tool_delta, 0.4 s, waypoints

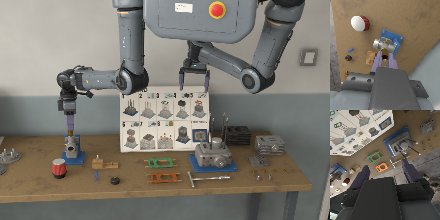R 142 595 1698, 0 100 0, 97 0 -23, 94. L -372 758 1633, -1 100 0, -27 0 96, 19. Base. Camera 927, 1 38 92, 100 -3 0

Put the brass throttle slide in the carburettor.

R500500500 L500500516500500501481 B500500500
